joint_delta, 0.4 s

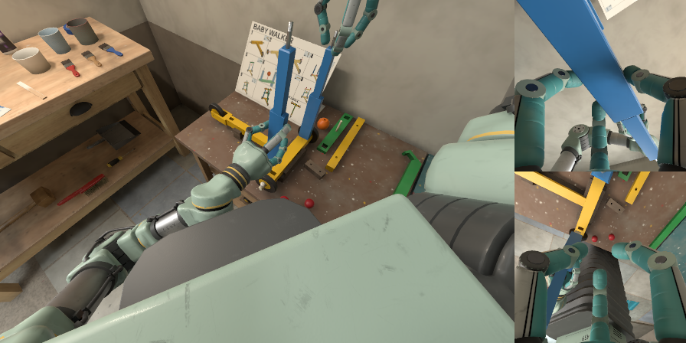R joints 126 56 -96 101 -119 140 -32, 424 -333 449, 0 0 -100, -90 -43 0, 32, tips 0 -25 147, 20 12 147, -21 12 147. L joints 36 11 -74 127 1 -52 -30, 380 -203 279, 50 -86 0, 86 50 1, 47, tips 0 37 147, 24 -16 145, -23 -16 145. Torso joints 389. Base. Camera 88 -28 648, 48 -19 -86, -37 -93 0

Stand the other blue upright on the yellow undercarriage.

R516505475454475524520526t500485500i513508500m487508500 L482505495485470529496485t500487497i501508499m498508499 B500500500
